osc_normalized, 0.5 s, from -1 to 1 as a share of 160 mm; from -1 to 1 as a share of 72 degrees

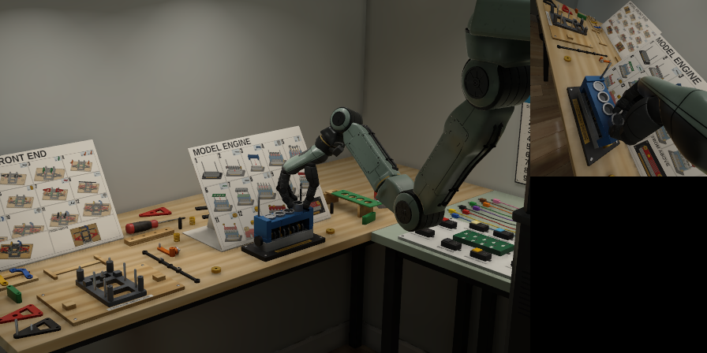R 674 19 942, 1 1 -100, 76 64 1, 24, tips 19 34 149, 28 77 150, 5 76 150, -16 71 145. Base. Camera -873 1419 1648, 74 -61 -29, -64 -77 0

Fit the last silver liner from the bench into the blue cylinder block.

[0.000, 0.000, 0.000, 0.000, 0.000, 0.000, 0.46, -0.007, -0.063, 0.008, 0.001, 0.056, 0.008, -0.001, 0.040, 0.002, 0.000, 0.031, 0.000, 0.000, 0.000, 0.000]
